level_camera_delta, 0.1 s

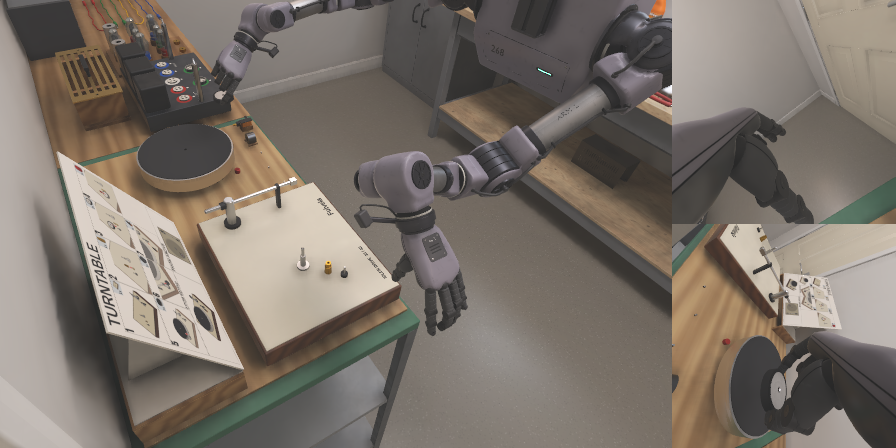R -290 644 1106, -57 82 -7, 1 -8 -100, 34, tips 14 11 124, 23 76 125, 5 45 63, -12 43 55, -28 39 51. L 162 639 435, -1 100 0, -50 0 87, 96, tips 15 12 123, 26 -105 124, 5 -106 125, -16 -106 122, -40 -102 103. Base. Camera 1697, 3 72 69, 100 -4 0

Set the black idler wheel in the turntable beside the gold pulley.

R526492454500491500485t502513499i499488498r500500500l500499501 L500500500 B500500500
